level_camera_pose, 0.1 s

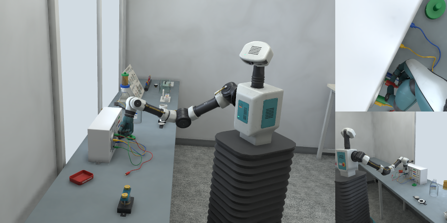R -242 784 1817, -31 49 -82, 5 87 50, 0, tips 17 35 106, 19 56 108, 7 45 62, -10 43 56, -22 42 50. Base. Camera 896, 2 32 95, 100 -5 0
R439696704469549418505587550000t500500500i500500500m500500500r500500500l500500500 B500500500

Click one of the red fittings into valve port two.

Rt504525483i506477481
